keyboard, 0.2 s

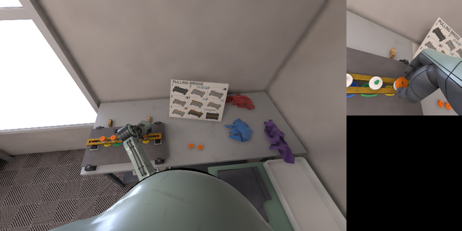R -190 818 464, 0 100 0, 36 0 93, 14, tips 19 34 148, 22 79 150, 8 54 76, -14 52 67. Base. Head 10 53. Camera 948, 0 80 61, 100 0 0

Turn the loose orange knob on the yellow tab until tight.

> e11 x14 thumb 1 0 1
